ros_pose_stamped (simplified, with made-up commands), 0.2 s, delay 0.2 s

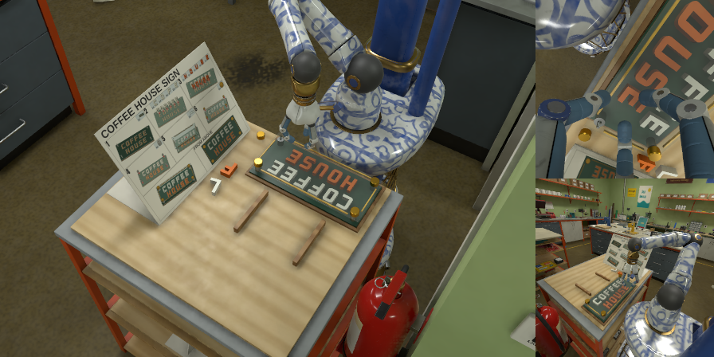R 300 -60 95, 0 2 -100, 100 7 0, 38, tips 0 -27 147, 23 13 147, -24 14 146. Base. Camera 1220 398 1209, -53 -33 -79, -54 84 1
pose: {position: {x: 0.3004, y: -0.0596, z: 0.0950}, orientation: {x: -0.683, y: -0.730, z: -0.008, w: 0.008}}
gripper: {position: 0.0378}
thumb: {thumb_x: 0.0000, thumb_y: -0.0265, thumb_z: 0.1470}
index: {index_x: 0.0233, index_y: 0.0131, index_z: 0.1470}
middle: {middle_x: -0.0237, middle_y: 0.0137, middle_z: 0.1463}
base: {forward: 0.0000, left: 0.0000, turn_left: 0.000}

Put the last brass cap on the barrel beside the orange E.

pose: {position: {x: 0.3000, y: -0.1429, z: 0.0948}, orientation: {x: -0.433, y: -0.901, z: -0.003, w: 0.001}}
middle: {middle_x: -0.0228, middle_y: 0.0137, middle_z: 0.1462}
base: {forward: 0.0000, left: 0.0002, turn_left: 0.000}
